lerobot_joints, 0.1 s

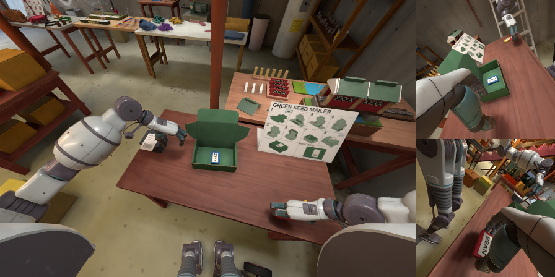R joints -10 102 -45 135 82 -3 -55, 213 -340 66, 10 -2 -99, 20 98 0, 72, tips 21 13 153, 29 104 155, 5 105 154. L joints 33 49 -30 118 78 -77 -38, 509 177 174, 0 0 -100, -16 99 0, 58, tips 21 -19 153, 30 -97 155, 6 -97 154. Torso joints 553. Base. Head 0 54. Camera 122 0 743, 59 0 -81, 0 -100 0
{"right_j1.pos": -10.3, "right_j2.pos": 102.1, "right_j3.pos": -44.6, "right_j4.pos": 135.1, "right_j5.pos": 81.8, "right_j6.pos": -3.0, "right_j7.pos": -55.3, "right_grip.pos": 60, "right_thumb_x.pos": 21.4, "right_thumb_y.pos": 12.6, "right_thumb_z.pos": 153.4, "right_index_x.pos": 29.3, "right_index_y.pos": 104.3, "right_index_z.pos": 154.7, "right_middle_x.pos": 5.5, "right_middle_y.pos": 104.9, "right_middle_z.pos": 154.5, "left_j1.pos": 33.1, "left_j2.pos": 48.8, "left_j3.pos": -29.9, "left_j4.pos": 118.0, "left_j5.pos": 78.4, "left_j6.pos": -76.8, "left_j7.pos": -38.2, "left_grip.pos": 49, "left_thumb_x.pos": 21.4, "left_thumb_y.pos": -18.8, "left_thumb_z.pos": 153.5, "left_index_x.pos": 29.7, "left_index_y.pos": -97.3, "left_index_z.pos": 154.9, "left_middle_x.pos": 5.7, "left_middle_y.pos": -97.4, "left_middle_z.pos": 154.3, "t1.pos": 553.0, "forward.pos": 0.0, "left.pos": 0.0, "turn_left.pos": 0.0, "pan.pos": 0.0, "tilt.pos": 54.0}

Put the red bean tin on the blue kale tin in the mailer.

{"right_j1.pos": -18.2, "right_j2.pos": 109.5, "right_j3.pos": -38.6, "right_j4.pos": 137.5, "right_j5.pos": 84.5, "right_j6.pos": 3.3, "right_j7.pos": -53.9, "right_grip.pos": 48, "right_thumb_x.pos": 24.2, "right_thumb_y.pos": 52.0, "right_thumb_z.pos": 146.2, "right_index_x.pos": 29.0, "right_index_y.pos": 77.9, "right_index_z.pos": 151.6, "right_middle_x.pos": 5.9, "right_middle_y.pos": 90.8, "right_middle_z.pos": 152.3, "left_j1.pos": 33.0, "left_j2.pos": 48.6, "left_j3.pos": -29.7, "left_j4.pos": 117.9, "left_j5.pos": 78.3, "left_j6.pos": -76.9, "left_j7.pos": -38.3, "left_grip.pos": 49, "left_thumb_x.pos": 21.6, "left_thumb_y.pos": -19.2, "left_thumb_z.pos": 153.7, "left_index_x.pos": 29.8, "left_index_y.pos": -97.3, "left_index_z.pos": 154.9, "left_middle_x.pos": 5.6, "left_middle_y.pos": -97.5, "left_middle_z.pos": 154.3, "t1.pos": 552.8, "forward.pos": 0.0, "left.pos": 0.1, "turn_left.pos": 0.0, "pan.pos": 0.0, "tilt.pos": 54.0}
